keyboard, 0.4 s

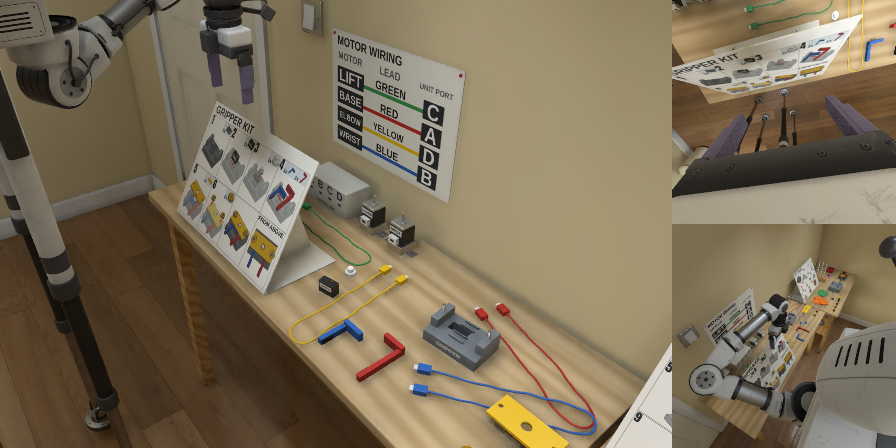R -203 375 1041, 0 100 0, 62 0 -78, 110. Base. Camera 766, 0 55 83, 100 0 0

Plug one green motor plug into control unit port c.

B 3 16 0.1
